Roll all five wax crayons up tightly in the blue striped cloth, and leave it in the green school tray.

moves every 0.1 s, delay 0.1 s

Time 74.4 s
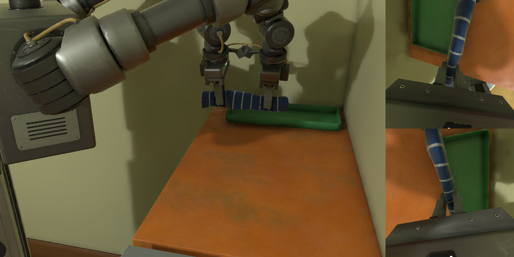C523 R550587496502597525526476594017e527502422 L518587505511597522475524406017e473495532

B500500500
hold
R501500501 L501500501
R509500504 L509500504
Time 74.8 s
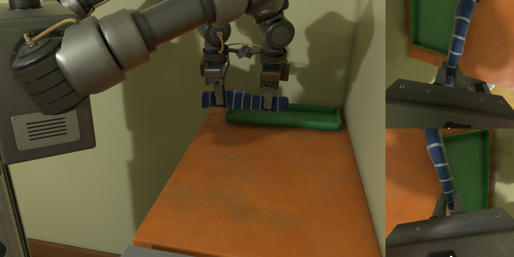C523 R550587496502597525526476594017e527502422 L518587505511597522475524406017e473495532

R519500508 L519500507
R530501511 L530501511
R537503513499500501500 L537503513499501500500
R541504513 L541503514
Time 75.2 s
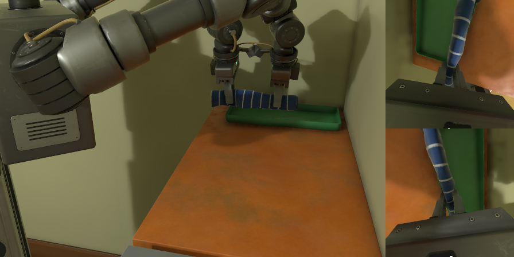C523 R561588500501597524526476594017e526506431 L529588509511597521474524406017e475499529

R540504514499500500500 L540503514499500500500
R536506512 L536505513
R530509511 L530509511
R518515508 L519515507
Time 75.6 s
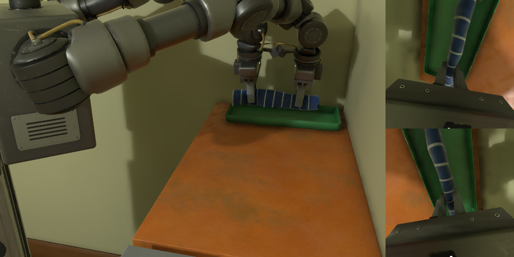C523 R576590505500597523526478594017e521519449 L544590514510597520474522406017e479508521

R508519505 L508520503
R502518499 L501519499
R499515496 L499515496
R498511493 L498511493
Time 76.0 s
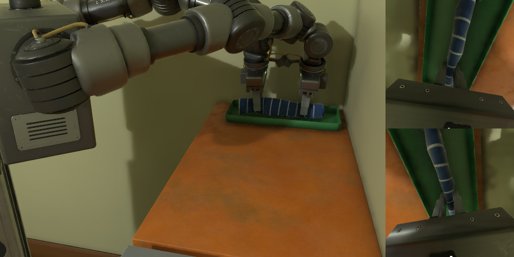C523 R578598506501597523526477594017e521525451 L546598515511597520474523406017e481514520

R498510493500500500511 L498509493500501500512
R499505496 L498505496
L499502498
R499500500
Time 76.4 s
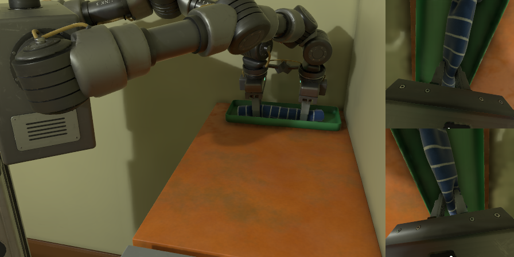C523 R577600504501597523526477594028e522525449 L545600512511597520473523406029e481515519

hold
hold
hold
hold
